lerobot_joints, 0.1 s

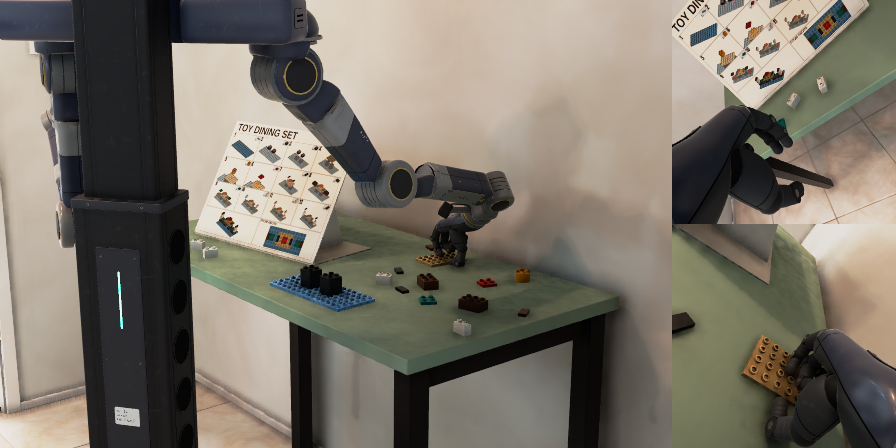R joints 44 47 -13 30 58 -75 -96, 556 -417 761, 11 11 -99, 69 70 16, 17, tips 17 24 106, 17 69 107, 6 44 74, -10 40 66, -21 39 60. L joints 36 7 0 113 36 -104 -57, 382 289 886, 0 0 -100, -82 57 0, 41, tips 15 -18 124, 24 -75 126, 7 -75 126, -10 -40 66, -21 -39 60. Torso joints 604. Base. Camera -1655 -800 1413, 93 27 -24, 28 -96 -1
{"right_j1.pos": 43.7, "right_j2.pos": 46.6, "right_j3.pos": -13.1, "right_j4.pos": 29.6, "right_j5.pos": 57.8, "right_j6.pos": -74.6, "right_j7.pos": -95.6, "right_grip.pos": 18, "right_thumb_x.pos": 16.7, "right_thumb_y.pos": 24.2, "right_thumb_z.pos": 106.2, "right_index_x.pos": 17.1, "right_index_y.pos": 69.5, "right_index_z.pos": 107.3, "right_middle_x.pos": 6.2, "right_middle_y.pos": 43.7, "right_middle_z.pos": 74.2, "right_ring_x.pos": -9.7, "right_ring_y.pos": 40.0, "right_ring_z.pos": 66.3, "right_little_x.pos": -21.4, "right_little_y.pos": 38.8, "right_little_z.pos": 59.8, "left_j1.pos": 36.3, "left_j2.pos": 7.2, "left_j3.pos": -0.1, "left_j4.pos": 113.3, "left_j5.pos": 35.9, "left_j6.pos": -103.6, "left_j7.pos": -56.9, "left_grip.pos": 43, "left_thumb_x.pos": 14.6, "left_thumb_y.pos": -18.4, "left_thumb_z.pos": 124.4, "left_index_x.pos": 23.6, "left_index_y.pos": -74.5, "left_index_z.pos": 125.6, "left_middle_x.pos": 6.7, "left_middle_y.pos": -74.7, "left_middle_z.pos": 125.7, "left_ring_x.pos": -9.8, "left_ring_y.pos": -40.0, "left_ring_z.pos": 66.3, "left_little_x.pos": -21.2, "left_little_y.pos": -38.9, "left_little_z.pos": 59.8, "t1.pos": 604.5, "forward.pos": 0.0, "left.pos": 0.0, "turn_left.pos": 0.0}

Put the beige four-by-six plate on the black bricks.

{"right_j1.pos": 43.5, "right_j2.pos": 46.9, "right_j3.pos": -13.0, "right_j4.pos": 28.2, "right_j5.pos": 58.0, "right_j6.pos": -74.0, "right_j7.pos": -96.4, "right_grip.pos": 18, "right_thumb_x.pos": 16.6, "right_thumb_y.pos": 24.8, "right_thumb_z.pos": 106.2, "right_index_x.pos": 17.1, "right_index_y.pos": 69.6, "right_index_z.pos": 107.4, "right_middle_x.pos": 6.2, "right_middle_y.pos": 43.2, "right_middle_z.pos": 74.3, "right_ring_x.pos": -9.7, "right_ring_y.pos": 40.0, "right_ring_z.pos": 65.9, "right_little_x.pos": -21.3, "right_little_y.pos": 38.8, "right_little_z.pos": 59.4, "left_j1.pos": 36.2, "left_j2.pos": 7.2, "left_j3.pos": -0.2, "left_j4.pos": 113.2, "left_j5.pos": 35.9, "left_j6.pos": -103.6, "left_j7.pos": -56.9, "left_grip.pos": 43, "left_thumb_x.pos": 14.6, "left_thumb_y.pos": -18.6, "left_thumb_z.pos": 124.4, "left_index_x.pos": 23.0, "left_index_y.pos": -75.0, "left_index_z.pos": 125.5, "left_middle_x.pos": 6.6, "left_middle_y.pos": -75.1, "left_middle_z.pos": 125.6, "left_ring_x.pos": -9.8, "left_ring_y.pos": -40.0, "left_ring_z.pos": 66.0, "left_little_x.pos": -21.4, "left_little_y.pos": -39.3, "left_little_z.pos": 59.5, "t1.pos": 604.5, "forward.pos": 0.0, "left.pos": 0.0, "turn_left.pos": 0.0}
